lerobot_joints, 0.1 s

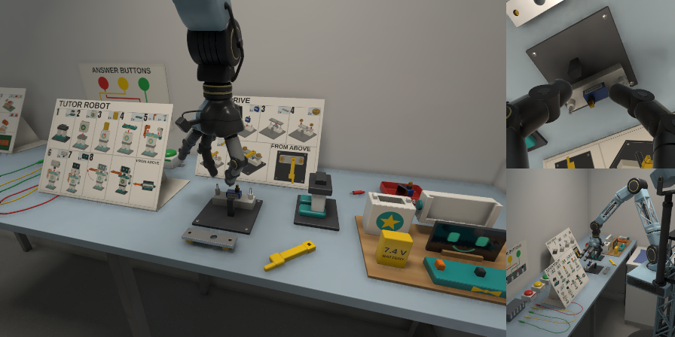R joints 25 30 28 116 -19 36 -63, 644 -5 129, 3 4 -100, 20 98 5, 38, tips 0 -31 176, 30 124 157, 0 29 178, -30 125 157. Torso joints 491. Base. Camera 246 -341 369, 78 48 -41, 53 -85 0
{"j1.pos": 24.6, "j2.pos": 30.3, "j3.pos": 27.9, "j4.pos": 116.4, "j5.pos": -19.2, "j6.pos": 35.9, "j7.pos": -62.8, "grip.pos": 25, "thumb_x.pos": 0.0, "thumb_y.pos": -31.5, "thumb_z.pos": 175.6, "index_x.pos": 30.3, "index_y.pos": 124.2, "index_z.pos": 157.0, "middle_x.pos": 0.0, "middle_y.pos": 29.4, "middle_z.pos": 178.0, "ring_x.pos": -30.3, "ring_y.pos": 124.6, "ring_z.pos": 156.9, "t1.pos": 490.7, "forward.pos": 0.0, "left.pos": 0.0, "turn_left.pos": 0.0}

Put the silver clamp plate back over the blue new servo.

{"j1.pos": 31.3, "j2.pos": 31.1, "j3.pos": 35.0, "j4.pos": 118.1, "j5.pos": -23.7, "j6.pos": 37.7, "j7.pos": -82.8, "grip.pos": 25, "thumb_x.pos": 0.0, "thumb_y.pos": -31.5, "thumb_z.pos": 176.3, "index_x.pos": 30.3, "index_y.pos": 124.1, "index_z.pos": 157.4, "middle_x.pos": 0.0, "middle_y.pos": 30.1, "middle_z.pos": 178.0, "ring_x.pos": -30.3, "ring_y.pos": 124.6, "ring_z.pos": 156.9, "t1.pos": 490.5, "forward.pos": -0.1, "left.pos": 0.0, "turn_left.pos": 0.0}
